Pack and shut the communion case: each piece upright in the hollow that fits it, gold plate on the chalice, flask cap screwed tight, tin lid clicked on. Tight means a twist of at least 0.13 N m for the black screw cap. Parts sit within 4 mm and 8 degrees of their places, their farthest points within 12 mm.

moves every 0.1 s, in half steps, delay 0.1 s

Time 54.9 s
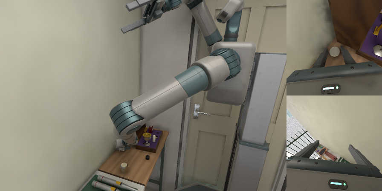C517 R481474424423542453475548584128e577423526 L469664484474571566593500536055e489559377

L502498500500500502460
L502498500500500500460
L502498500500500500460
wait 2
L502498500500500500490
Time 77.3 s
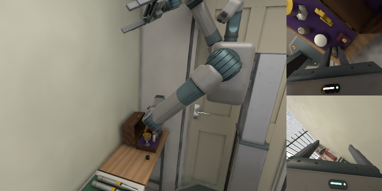C517 R481474425423542453475548584128e577423526 L533657531500600500453500588028e516592448

L498370490500498500500e441440512
L490370462500488500500e414418490
L479382429500478500512e392402461
L468410395498468500500e387400427
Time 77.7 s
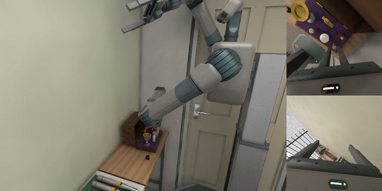C517 R481474425423542453474548584128e577423526 L532637528499600501450499587028e505581447

L463434372498460498500e392404401
L460460358498456498500e417432376
L458478352498454498500
L458490350498452498500
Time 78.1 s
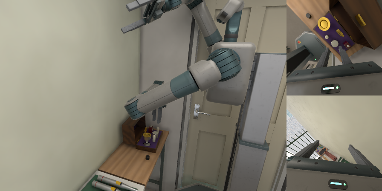C517 R481474425423542453474548584128e577423526 L526627509499600501434498575040e491570429

L458498350498452498500
L458512354498454498500
L458530360498456498500
L463560372498460500500
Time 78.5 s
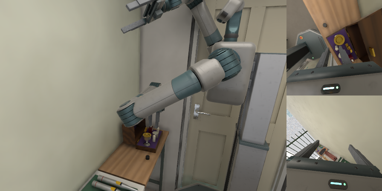C517 R481474424423542453474548584128e577423526 L519628486500600501417499555040e489570404

L467584388498464500500
L474608405498470500500
L477620421498474500500e550536406
L484616441500482500500e549540432
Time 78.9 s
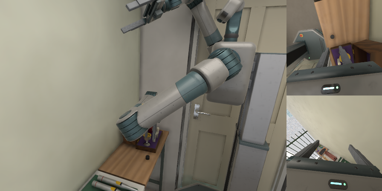C517 R481474424423542453474548584128e577423526 L513641468501600500407500538040e495574384

L490600460500488502500
L495566478
hold
L500512498
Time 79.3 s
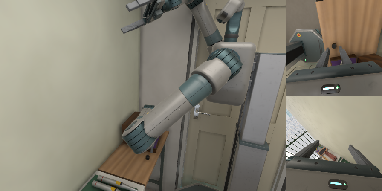C517 R481474424423542453475548584128e577423526 L511656462500600500405500531040e501578379

hold
hold
hold
hold
hold
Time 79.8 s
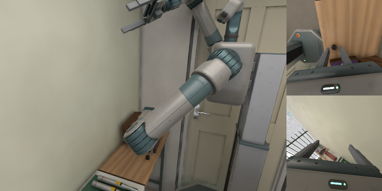C517 R481474424423542453475548584128e577423526 L511657462500600500405500531040e501579378

hold
L504498502
hold
hold
L502498502
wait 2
L502516502
L502534502500498500500
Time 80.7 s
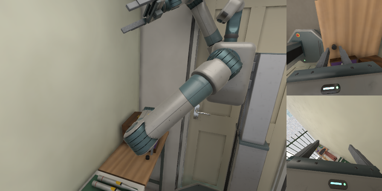C517 R481474424423542453475548584128e577423526 L511658462500600500405500531040e501579379

L504546500
L502544500
L502532500
hold
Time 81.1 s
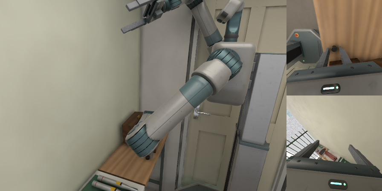C517 R481474424423542453475548584128e577423526 L511665462500600500405500531040e503581379

hold
hold
hold
L502498502500500500480
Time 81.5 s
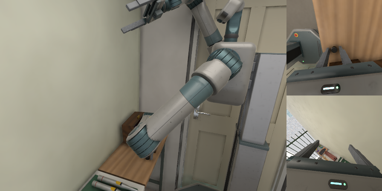C517 R481474424423542453475548584128e577423526 L511666462500600500405500531040e503582379

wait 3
L502498500500500500496
hold
hold
L502466504500498500500
L502434510500490500500
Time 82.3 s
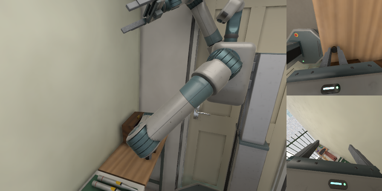C517 R481474424423542453475548584128e577423526 L511666462500600500405500531024e503582379

L503400526500472502500
L508384542500452500500
L509378562500432500500
L511380575498416500500
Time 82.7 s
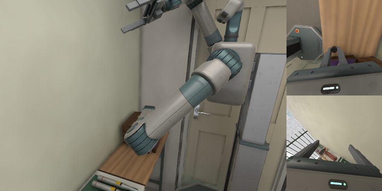C517 R481474424423542453475548584128e577423526 L512651466500600501401500515024e500580384

L512396593498398500500
L514416607500382500500
L515444617500370500500
L517468621500362500500
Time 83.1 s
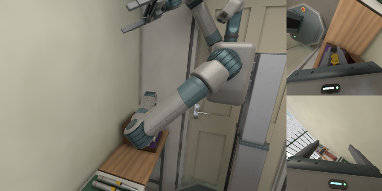C517 R481474425423542453475548584128e577423526 L513635481500600500408500460024e501586402

L517484623500360500500
L517494623500358500500e564552635
L517498625500358502500e561536631
L517500625500358502500e555522626
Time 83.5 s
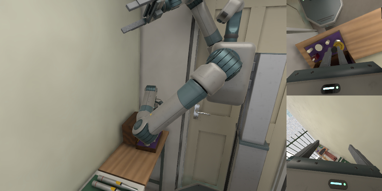C517 R481474425423542453475548584128e577423526 L515632500501600500461500408024e510594424

L517504625502360502500e553512624
L517510625502360502500e555508618
L515520621502364502500e540492606
L515532611502374502500e530484591
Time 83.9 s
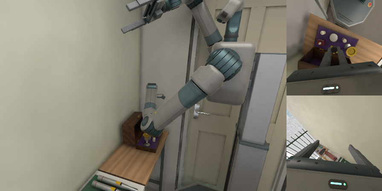C517 R481474425423542453475548584128e577423525 L517634520501600500537499407024e518596443

L510544587502400502500e525488567
L507550560502430502500
L503540532
L503524514502482502500
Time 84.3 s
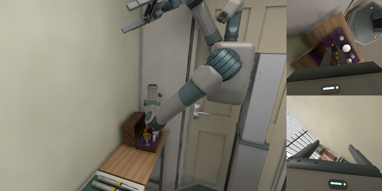C517 R481474425423542453475548584128e577423526 L519640533500600499579499438024e523595452

L500508504
hold
hold
hold
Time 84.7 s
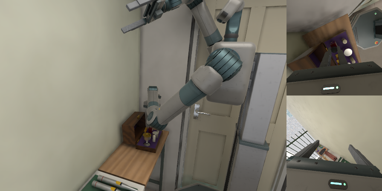C517 R481474425423542453475548584128e577423526 L519642534499600500582500442024e523595452

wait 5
L500502498
L500508498
L500512498
L502514498
L502514498
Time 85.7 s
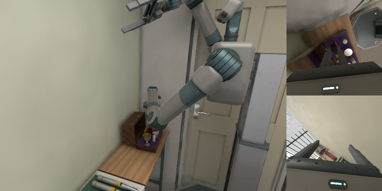C517 R481474425423542453475548584128e577423526 L519644534499600500582500442024e524595452

L502514500
L502510500
L502506500
hold
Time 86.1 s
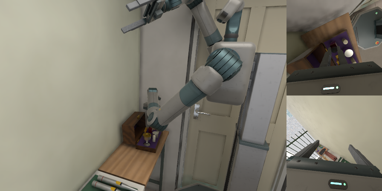C517 R481474425423542453475548584128e577423526 L519646534500600500582500442024e524596451

hold
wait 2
L502500498500546500500
L502500498500592500500
L500500498500628500500e438456491
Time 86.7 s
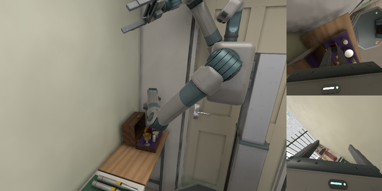C517 R481474425423542453475548584128e577423526 L519646534499600500575501434024e522595451

L500500498500642500500
L500500498500646500500
L500500498500648500500
L502500498498650502500e444444504
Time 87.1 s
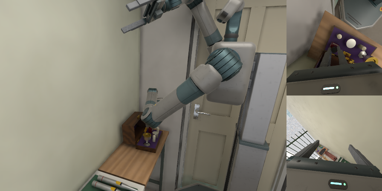C517 R481474425423542453475548584128e577423526 L519646534500600501509501400024e512587450

L502500498498650502500
L502500498498650502500
L500500498498650500500
L500500498498650500500
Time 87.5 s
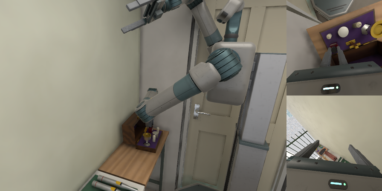C517 R481474425423542453475548584128e577423526 L519646534500600501433500425024e505579450

L500500498498650502500e464444510
L500500498500650502500
L500500498500650502500
L500500498498650502500
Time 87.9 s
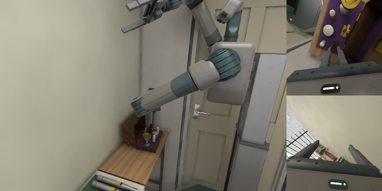C517 R481474425423542453475548584128e577423526 L519646534500600501400500498024e499570452

L500500498498650502500
L500500498498650502500
L500500498500650502500e479450517
L500500498500650502500
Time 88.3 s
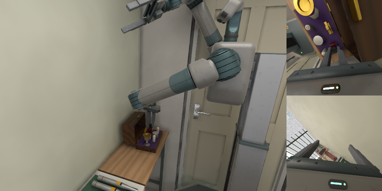C517 R481474425423542453475548584128e577423526 L519647534500600500430500571024e496563454

L500500498500650502500
L500500500500650502500
L500500500500650502500
L500500500500650502500
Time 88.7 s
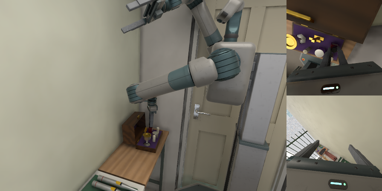C517 R481474425423542453475548584128e577423525 L519647534500600500504500600024e493556456

L500500500500650502500
L502500500500650502500e495462520
L502500500500642502500
L502500500500604502500
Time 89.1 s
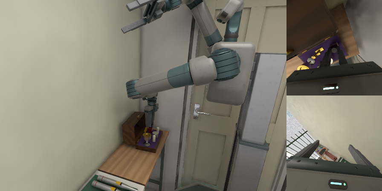C517 R481474425423542453475548584128e577423526 L519647534500600500576500565024e492550459

L502500500500560502510
hold
hold
hold
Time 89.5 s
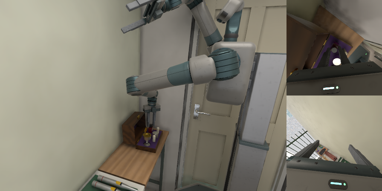C517 R481474425423542453475548584128e577423526 L519647534499600500594501535034e492549460

L502496500500494500500
L502498500500456500500
L502498500500414498500
L502500500500380498500
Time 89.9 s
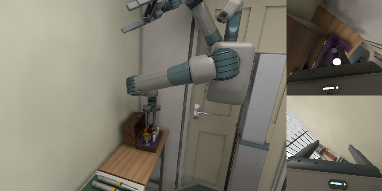C517 R481474425423542453475548584128e577423526 L519647534499600500589500545034e492550459

L500498498502364500500e505530486
L500498500502358500500
L502498500500356500500
L502498500500354500500
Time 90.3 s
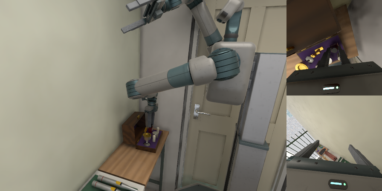C517 R481474425423542453475548584128e577423526 L519647534500600501537499593034e493555457

L502498500500354500500
L502500498500354500500
L502500498500354500500e514538489
L502500498500354500500
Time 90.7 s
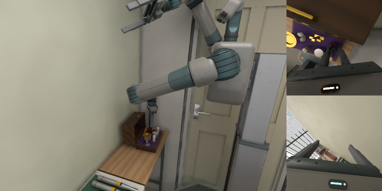C517 R481474425423542453475548584128e577423526 L519647534500600500460500592034e495562454

L502498500500354500500
L502498500500354500500
L502498500500356500500
L502500498500356500500
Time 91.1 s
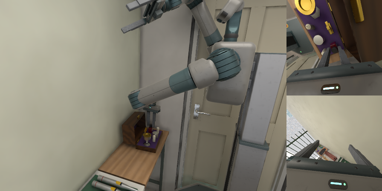C517 R481474425423542453475548584128e577423526 L519647534500600500406500535034e498569453

L500500500500356500500e526546491
L500498500500354500500
L502498500500354500500
L502498498500354500500
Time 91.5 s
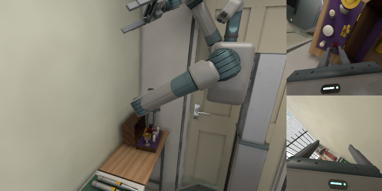C517 R481474425423542453475548584128e577423526 L519647534500600500409500459034e503576451

L502500498500354500500e538548494
L502500498500354500500
L502500500500356500500
L502500500500356502500
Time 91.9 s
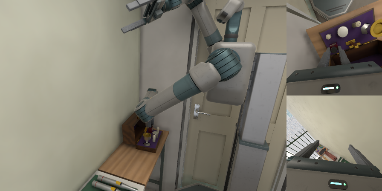C517 R481474425423542453475548584128e577423526 L519647534500600500466501406034e509584450

L502498500500362502500e548546502
L502498498500398502500
hold
L502498500500476500500
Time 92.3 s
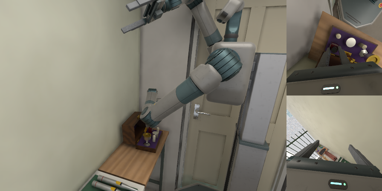C517 R481474425423542453475548584128e577423526 L519647534500600500533500406034e516590450

hold
hold
hold
L502498500500500500497
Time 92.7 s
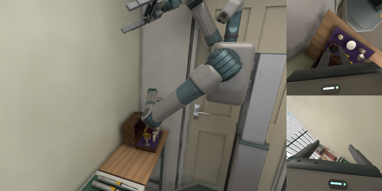C517 R481474425423542453475548584128e577423526 L519647534500600500539500408034e516591450

L502498500500500500496
hold
L502498500500500500497
hold
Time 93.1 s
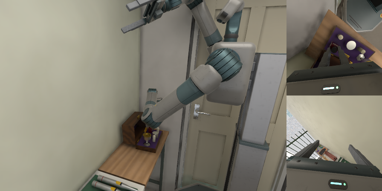C517 R481474425423542453475548584128e577423526 L519647534500600500539500408027e516590450

L502498500500500502497
hold
L500498498500500500497
hold
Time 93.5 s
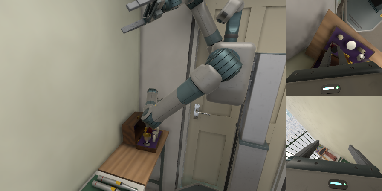C517 R481474425423542453475548584128e577423526 L519647534500600500539500408024e516590450

hold
L502498498500508500500
L502498500500546502500
L502500500500588502500
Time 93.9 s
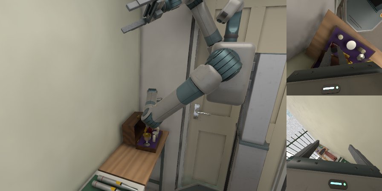C517 R481474425423542453475548584128e577423526 L519647534500600500533500406024e515590450

L500500500500624502500
L500500500500640500500e448446502
L500500498500646500500
L500500498500648500500
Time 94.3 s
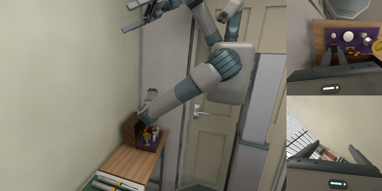C517 R481474425423542453475548584128e577423526 L519647534500600501464501407024e508583450

L500500498500648502500
L500500498500648502500
L500500498498648502500e463444512
L500500498498648502500
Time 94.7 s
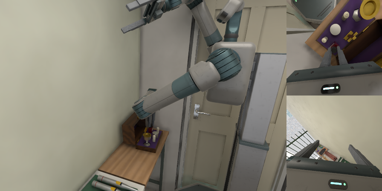C517 R481474425423542453475548584128e577423526 L519647534500600501408500461024e502575451

L500498498498648502500
L500498498498648500500
L502498498500648500500
L502498498500648500500
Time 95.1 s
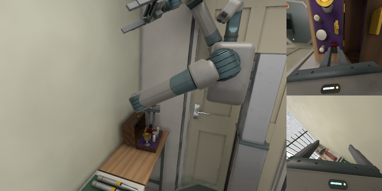C517 R481474425423542453475548584128e577423526 L519647534500600500408500540024e497567453

L502498498500650502500e481452517
L502498500500650502500
L502498500498650502500
L500498500498648502500
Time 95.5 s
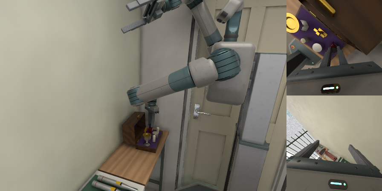C517 R481474425423542453474548584128e577423526 L519647534500600501466499594024e495560455

L500498498498648502500
L500498498500648500500
L502498498500648500500e491460520
L502498498498648500500
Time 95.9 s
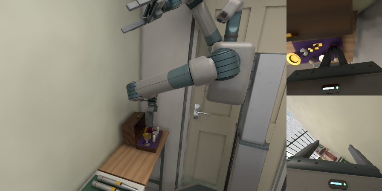C517 R481474425423542453475548584128e577423526 L519647534500600501545499590024e493554457

L502498498498650502500
L502498498498642502500
L500498498500604502500
L500498498500560500509
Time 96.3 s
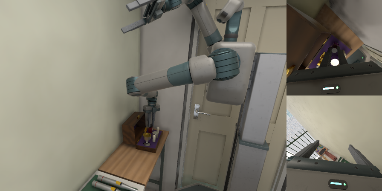C517 R481474425423542453475548584128e577423526 L519648534500600500594500534024e492549460

hold
hold
L502498500
L502498500500492500500
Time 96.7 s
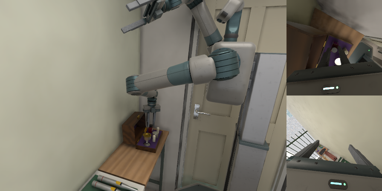C517 R481474425423542453475548584128e577423525 L519647534500600501597500524033e492548460

L502498500500456500500
L502498500500412500500
L502498500500376500500e506526492
L502500500500360500500
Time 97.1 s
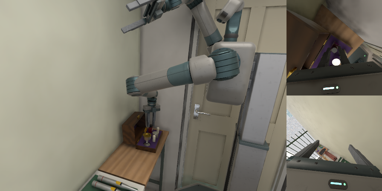C517 R481474425423542453475548584128e577423526 L519647534500600500582500557033e492551459

L502500500500354500500
L502498500500352500500
L504498498500352500500
L502498500500352500500e511536486
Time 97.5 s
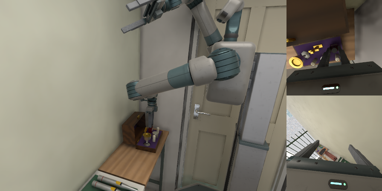C517 R481474425423542453475548584128e577423526 L519647534500600500517500599033e494556457

L502500498500352500500
L502498500500352500500
L502498500500352500500
L502498500500352500500
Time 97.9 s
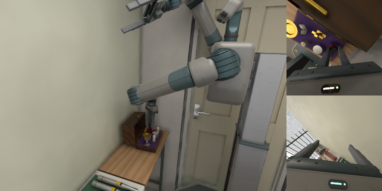C517 R481474425423542453475548584128e577423526 L519647534500600500440500580033e496562454

L500500498500350500500e519542487
L502500498500350500500
L502500498500352500500
L502498500500352500500
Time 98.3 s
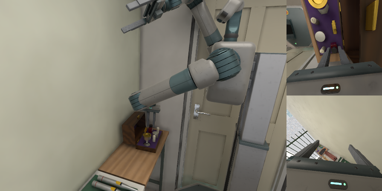C517 R481474425423542453475548584128e577423526 L519647534500600500401500512033e499569452

L502498500500352500500
L502498500500352500500
L502500500500352500500e534548493
L502500498500352500500
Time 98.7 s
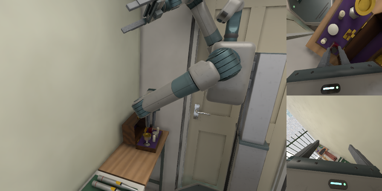C517 R481474425423542453475548584128e577423526 L519647534500600500423501436033e504578451

L500500498500352502500
L502500498500352500500
L502498500500352500500e548550500
L502498500500358500500
